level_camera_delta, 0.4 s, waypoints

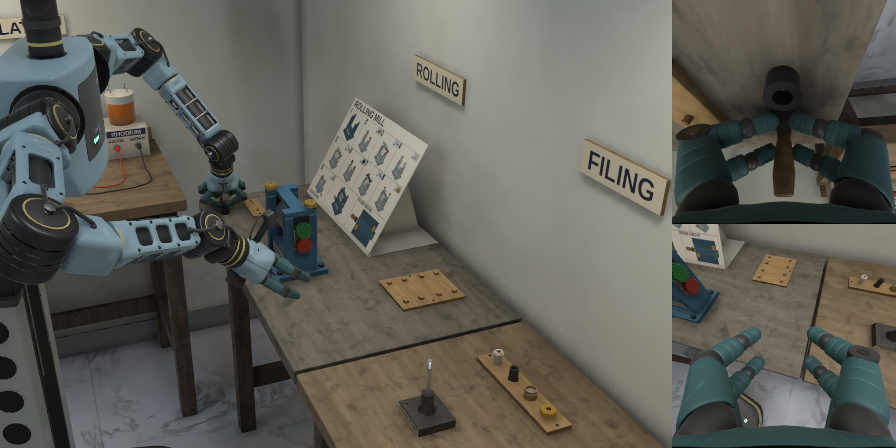R -89 704 1229, 61 64 47, 61 0 -79, 47, tips 19 -31 131, 19 32 131, -19 31 131, -19 -31 131. L -315 878 1948, -9 91 41, -98 0 -22, 8, tips 19 12 108, 19 -13 108, -19 -14 109, -19 15 109. Base. Camera 1681, 0 44 90, 100 0 0

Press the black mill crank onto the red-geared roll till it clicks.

R500500500500500500499t500500500i500500500m500500500r500500500 L499495500500500500492t500497498i500506497m500510492r500489492 B500500500
